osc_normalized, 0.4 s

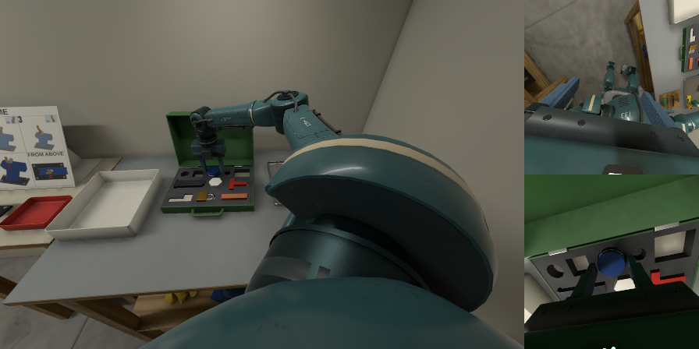R 521 -475 56, 1 0 -100, -85 -52 -1, 54. L 310 169 563, 0 0 -100, 0 -100 0, 110. Base. Head -60 41. Camera 71 -73 519, 38 -66 -65, -87 -50 0

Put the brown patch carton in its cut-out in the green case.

[-0.266, -0.157, 0.142, -0.009, 0.010, -0.048, -0.11, 0.000, 0.000, 0.000, 0.000, 0.000, 0.000, -1.00, 0.000, 0.000, 0.000, 0.000, 0.000]
